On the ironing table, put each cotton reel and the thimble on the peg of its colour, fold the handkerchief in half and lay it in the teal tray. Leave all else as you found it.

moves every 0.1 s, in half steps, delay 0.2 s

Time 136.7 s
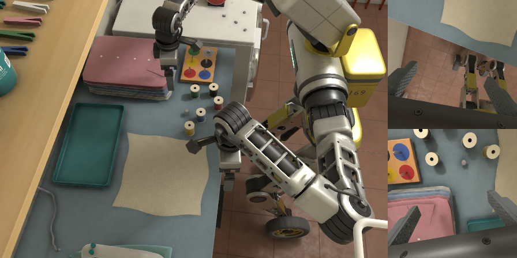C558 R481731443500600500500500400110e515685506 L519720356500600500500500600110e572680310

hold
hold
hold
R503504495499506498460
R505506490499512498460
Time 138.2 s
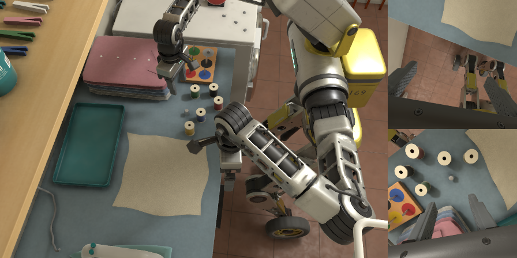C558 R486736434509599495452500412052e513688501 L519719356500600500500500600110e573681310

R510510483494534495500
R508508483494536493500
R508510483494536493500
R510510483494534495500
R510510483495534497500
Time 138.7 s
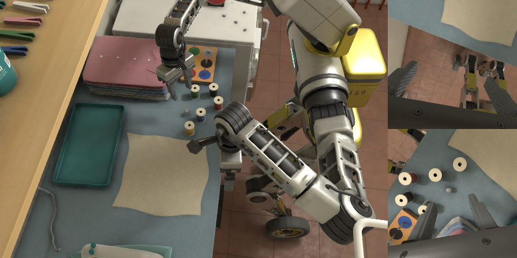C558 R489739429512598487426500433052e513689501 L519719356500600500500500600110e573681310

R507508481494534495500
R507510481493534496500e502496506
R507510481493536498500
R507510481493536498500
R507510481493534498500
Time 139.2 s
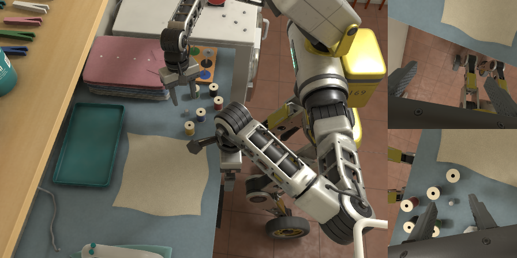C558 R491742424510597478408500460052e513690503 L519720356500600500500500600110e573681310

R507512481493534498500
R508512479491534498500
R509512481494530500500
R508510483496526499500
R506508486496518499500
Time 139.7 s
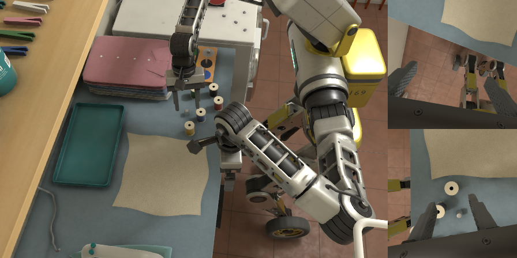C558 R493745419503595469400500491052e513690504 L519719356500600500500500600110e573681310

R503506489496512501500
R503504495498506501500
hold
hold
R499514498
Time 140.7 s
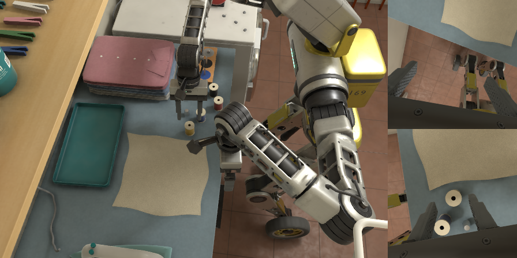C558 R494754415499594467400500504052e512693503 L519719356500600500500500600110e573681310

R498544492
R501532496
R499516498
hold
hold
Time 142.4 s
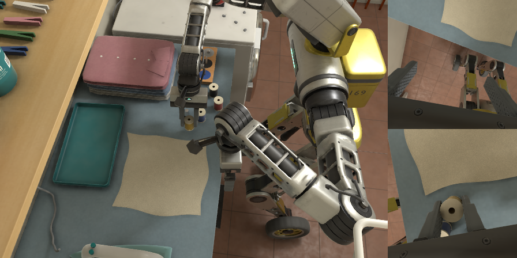C558 R493758414497594467400500509031e512695502 L519719356500600500500500600110e573681310

R500470592500532500500e532474582
R501480598502534499500
R503486597501534498500
R507490594501534498500
R507492594500536500500
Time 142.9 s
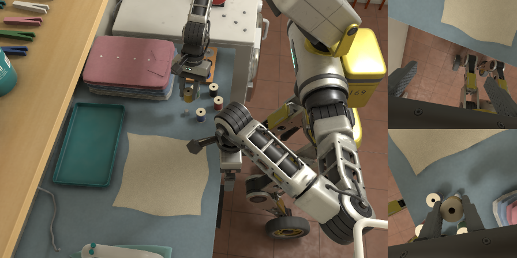C558 R493747435488594469406499535031e519687521 L519719356500600500500500600110e573681310

R507492596500536500500
R508492598502534499500e562498569
R508492600502534499500e567502566
R509492602500532500500e573512564
R510494597500528500500
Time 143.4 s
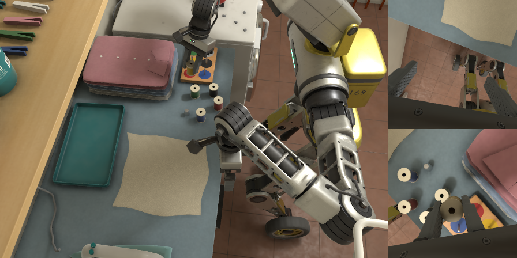C558 R495744461479594474423500564031e534686542 L519719356500600500500500600110e573681310

R508496585502524499500
R506496565502516499500
R505496544502510499500
R502498527500506500500
hold
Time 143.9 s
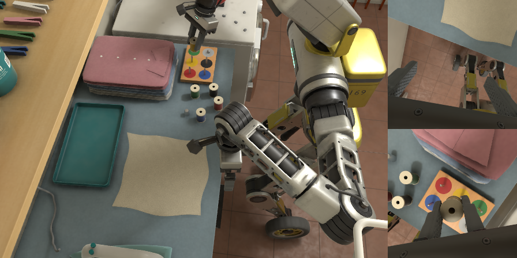C558 R497743485473594480441500580031e552691556 L519719356500600500500500600110e573680310

hold
R500500500
hold
R497506497
R490520493
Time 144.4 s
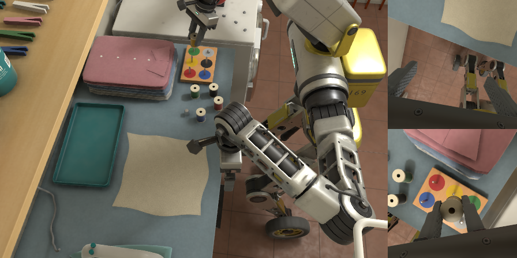C558 R498742488473594481443500582031e555692557 L519719356500600500500500600110e573680310

R485534490
R487544491
R491546492
R495540497
R498536501e495504497
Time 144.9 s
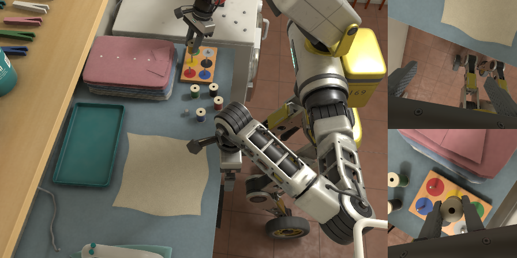C558 R495750486473594481443500582031e551694556 L519719356500600500500500600110e573680310

R500536500
R500534500
R502532499
R500524500
hold
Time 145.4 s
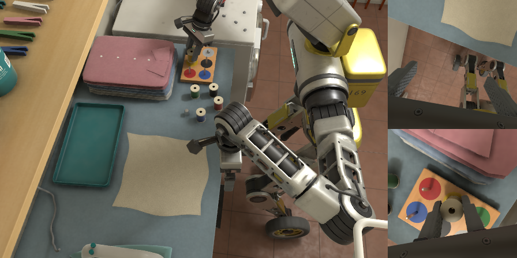C558 R495760486473594481443500582031e550696555 L519719356500600500500500600110e573680310

R500502500
hold
hold
R500500500500500500510
hold
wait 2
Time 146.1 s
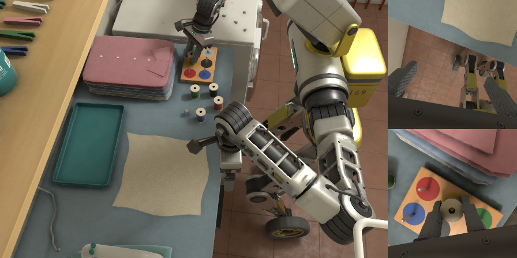C558 R495762486472594481443500582035e549697555 L519719356500600500500500600110e573680310

R500490500
R500472500
R501450498502496499500
R503432495501490498500
R507432488501486498500
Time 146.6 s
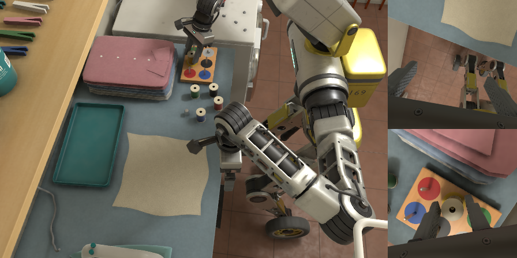C558 R494760486472594481443500582041e550696556 L519719356500600500500500600110e573680310

R514446475501482498500
R522466460503478497500e480474483
R528484446503474497500e470474475
R533496436503470497500
R536502431503466497500
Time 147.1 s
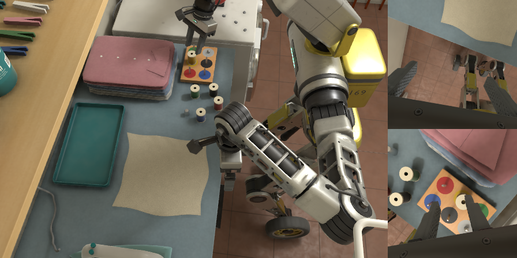C558 R498745481477595479432500573041e548690553 L519720356500600500500500600110e573681310

R538504431503464497500
R538504429503464497500
R538506429505464496500
R539506426505464496500e449482440
R539504428503466497500e454480436
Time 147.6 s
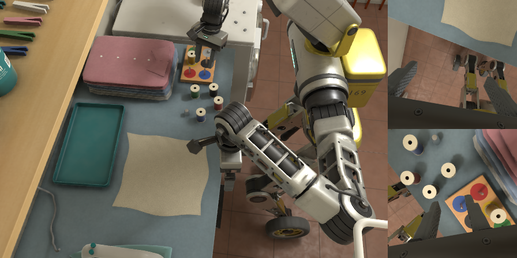C558 R507745462487596477412500548041e536686544 L519719356500600500500500600110e573680310

R536504431504470499500
R529504444502478499500
R521504458502486499500
R514502475500492500500
hold
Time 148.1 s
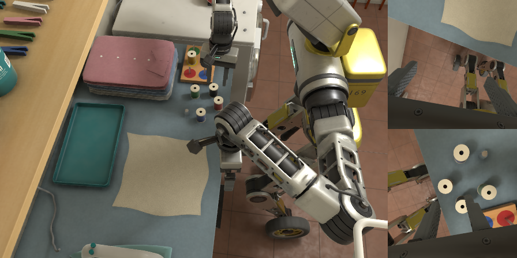C558 R517746444495598479402500521041e524682527 L519719356500600500500500600110e573680310

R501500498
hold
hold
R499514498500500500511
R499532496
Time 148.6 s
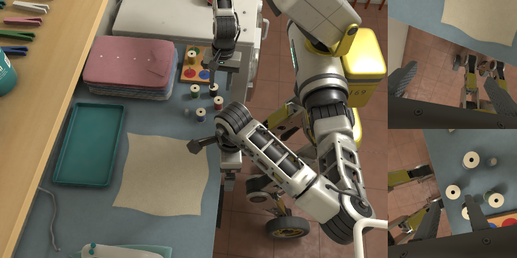C558 R519746440496598479402500517041e522682524 L519719356500600500500500600110e573680310

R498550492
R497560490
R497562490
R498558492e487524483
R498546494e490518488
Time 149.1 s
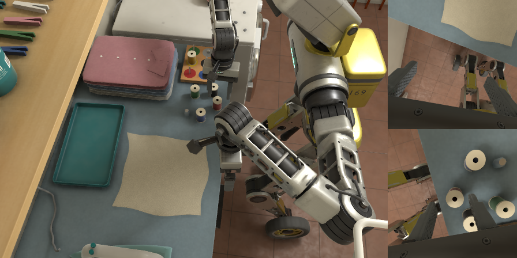C558 R518758439496598479402500517052e519686521 L519719356500600500500500600110e573680310

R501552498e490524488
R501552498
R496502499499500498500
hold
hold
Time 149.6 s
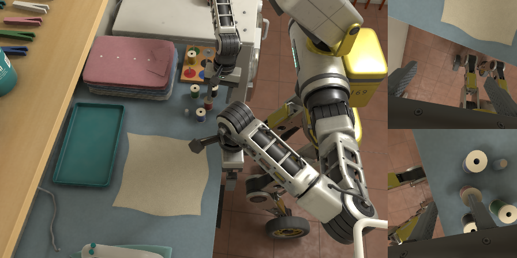C558 R518760438490597479402493518051e518687519 L520719356500600500500500600110e573681310

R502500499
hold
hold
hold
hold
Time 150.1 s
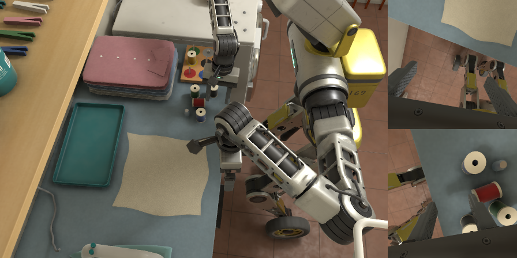C558 R517761438492597479402495518052e518687519 L519719356500600500500500600110e573681310

hold
hold
R497490505500506500500
R492478509500512500500
R489472514501518498500
R489470518501524498500
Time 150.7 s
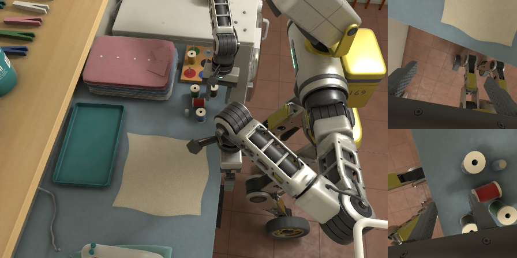C558 R517760438491597479402496520052e519687519 L519719356500600500500500600110e573681310

R492472521499526498500
R495476526499528496500
R497476534499530496500
R499476538499532496500
R502478537499530498500
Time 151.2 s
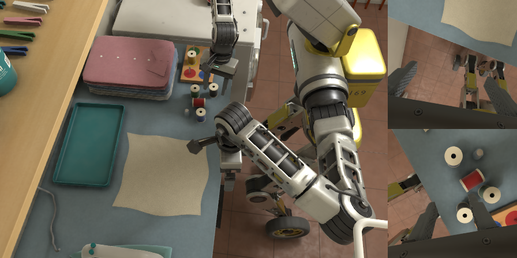C558 R515752443489597481409498540052e522683525 L519719356500600500500500600110e573681310

R503480532499526498500
R504484528499520498500
R504490522499514498500e517488516
Re509490508
R501498502
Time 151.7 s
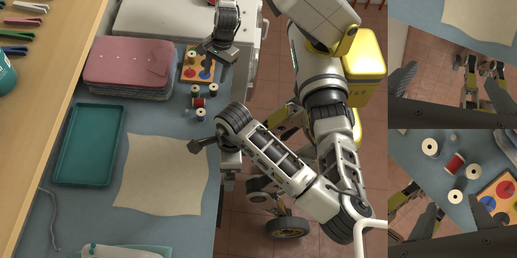C558 R515747453487598483422500562052e529681533 L519719356500600500500500600110e573681310

hold
hold
R500516500
R499534498
R496552495
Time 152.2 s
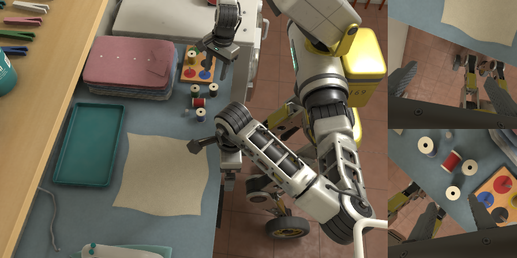C558 R515746454486598483423501564052e530680534 L519719356500600500500500600110e572680310

R496562493
R496564495
R496558495
R496546495
R497530497
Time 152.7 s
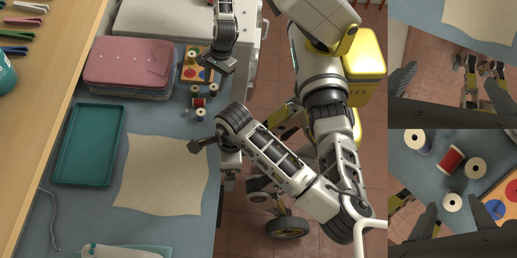C558 R514761453487598483423501564052e526687532 L519719356500600500500500600110e573680310

R500516500
hold
hold
hold
R500498500500500500472
hold
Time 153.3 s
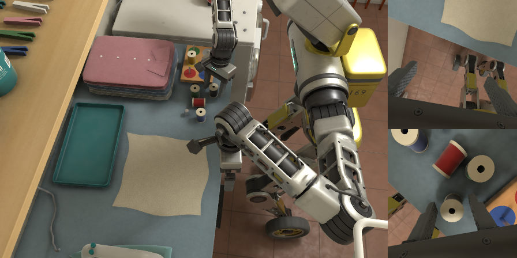C558 R514767452487598483423501564052e523691530 L519719356500600500500500600110e573680310

hold
hold
R500492500
R500476500500500500493e505480496
R495456504500506500504
R490440507500512500500
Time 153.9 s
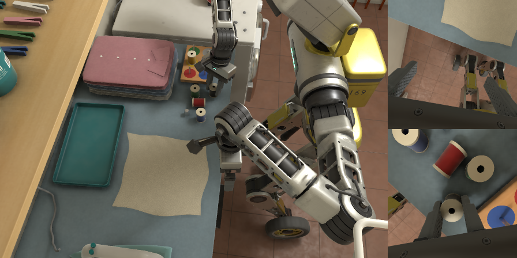C558 R514766452487598483423501564030e524690530 L519719356500600500500500600110e573680310

R480436518500520500500
R468440532502526499500
R466448547502528499500
R471460565500530500500
R483470576500532500500
